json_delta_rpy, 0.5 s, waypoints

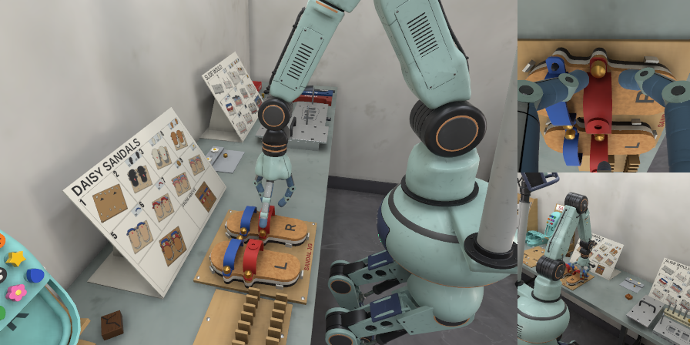R 333 78 67, 1 8 -100, -87 49 3, 92, tips 0 -25 147, 22 12 147, -96 56 128. Base. Camera 201 724 587, 21 -81 -54, -97 -24 -1

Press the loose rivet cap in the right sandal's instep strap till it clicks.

{"arm": {"position": {"x": -14.6, "y": 1.3, "z": -9.9}, "rotation": {"roll": 0.0, "pitch": 0.2, "yaw": 0.0}, "thumb": {"thumb_x": 0.0, "thumb_y": 0.2, "thumb_z": -0.1}, "index": {"index_x": 0.4, "index_y": 0.6, "index_z": -0.3}, "middle": {"middle_x": -1.2, "middle_y": 0.7, "middle_z": -1.4}}}
